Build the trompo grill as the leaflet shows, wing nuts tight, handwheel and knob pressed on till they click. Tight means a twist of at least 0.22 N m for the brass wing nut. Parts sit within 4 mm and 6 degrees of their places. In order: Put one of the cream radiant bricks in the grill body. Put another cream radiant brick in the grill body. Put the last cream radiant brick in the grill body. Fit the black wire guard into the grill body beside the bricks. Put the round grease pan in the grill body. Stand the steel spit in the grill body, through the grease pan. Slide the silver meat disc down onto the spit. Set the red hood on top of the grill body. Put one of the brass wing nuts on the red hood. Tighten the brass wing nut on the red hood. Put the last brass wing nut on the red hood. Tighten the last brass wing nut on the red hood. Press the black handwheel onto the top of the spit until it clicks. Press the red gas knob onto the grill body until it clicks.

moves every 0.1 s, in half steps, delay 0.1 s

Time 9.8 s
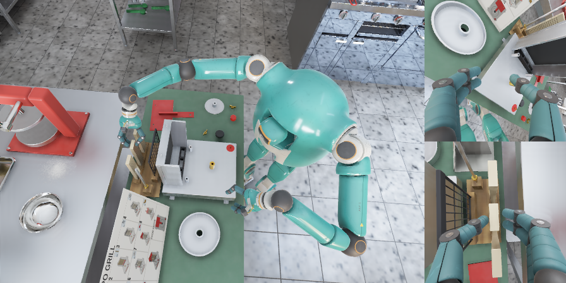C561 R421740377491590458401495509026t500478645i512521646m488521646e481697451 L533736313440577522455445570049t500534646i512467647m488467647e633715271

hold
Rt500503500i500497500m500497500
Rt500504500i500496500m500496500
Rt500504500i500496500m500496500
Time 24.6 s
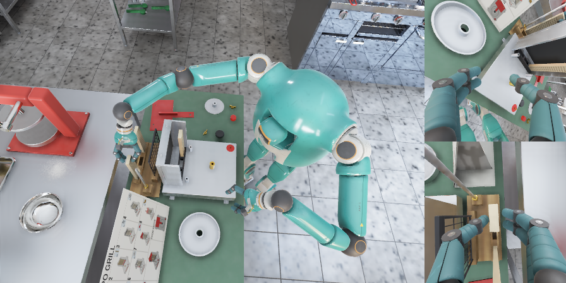C561 R420740358492590458401495509020t500482646i512518647m488519646e479692433 L533736313440577522455445570049t500534646i512467647m488467647e633715271

Rt500505500i500495500m500496500
Rt500505500i500495500m500496500
Rt500501500i500499500m500496501
Rm500496500
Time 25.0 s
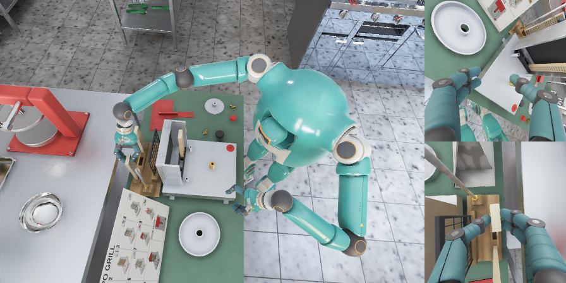C561 R420740358492590458401495509013t500485646i512515647m488516647e479692433 L533735313440577522455445570049t500534646i512467647m488467647e633715271

Rt500512494i500490496m500492497
Rt500524488i500481492m500485493
Rt500532481i500475488m500478489
hold
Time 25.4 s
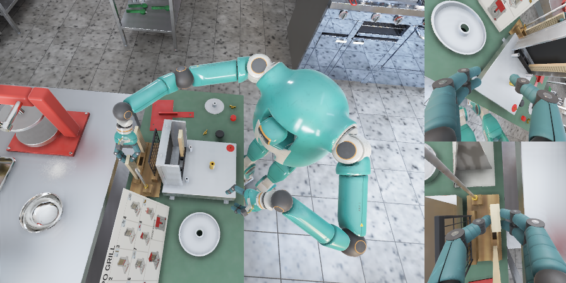C561 R420740358492590458401495509009t500487645i512514646m488514646e479692433 L533736313440577522455445570049t500534646i512467647m488467647e633715271

Rm500478489
Rt500529483
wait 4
R502496499
hold
R500498500
hold
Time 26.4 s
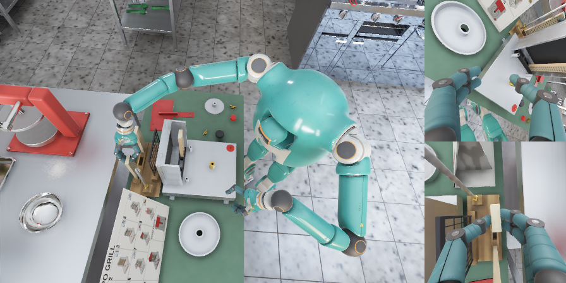C561 R420740358492590458401495509009t500487645i512514646m488514646e479692433 L533735313440577522455445570049t500534646i512467647m488467647e633715271

hold
R501472502
R501444502e495468504
R502418499e494454502
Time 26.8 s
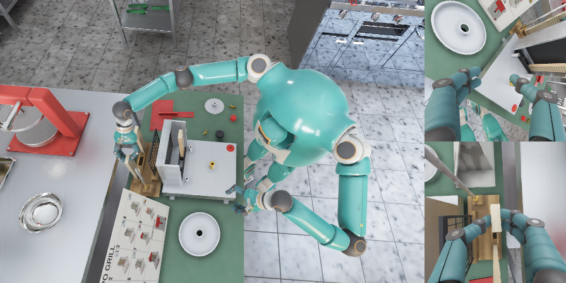C561 R420734358492590458401495509009t500487645i512514646m488514646e479689434 L533735313440577522455445570049t500534646i512467647m488467647e633715271

R504406499500498500500e496452495
R508394497500496500500e498450491
R510384497e499442488
R518388497500498500500
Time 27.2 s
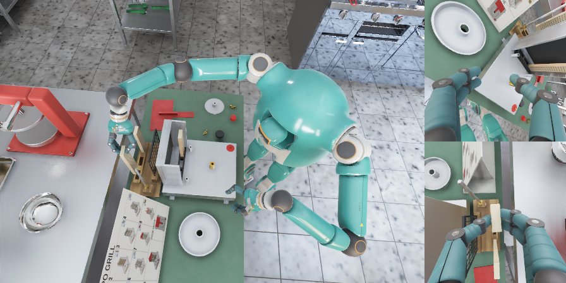C561 R421712358492590458400495507009t500487645i512514646m488514646e478678432 L533736313440577522455445570049t500534646i512467647m488467647e633715271

R522382496501496502500
R528386494
R535388493500498500500
R545392493500496500500
